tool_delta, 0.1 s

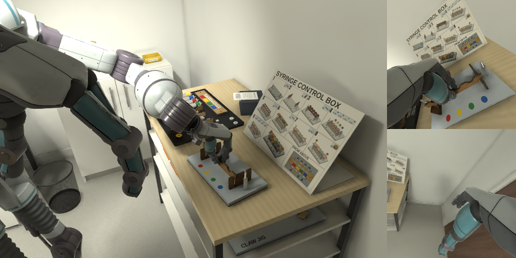R -145 195 240, 0 100 0, 99 0 -14, 119, tips 21 -14 152, 30 130 154, 6 130 155. L 42 646 803, 3 100 7, -87 6 -50, 2, tips 21 -46 153, 34 -68 155, 9 -69 154. Base. Camera 729, -4 54 84, 100 7 0

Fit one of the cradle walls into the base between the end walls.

R500500500 L501501505499501500498t501491498i499504499m500504498 B500500500
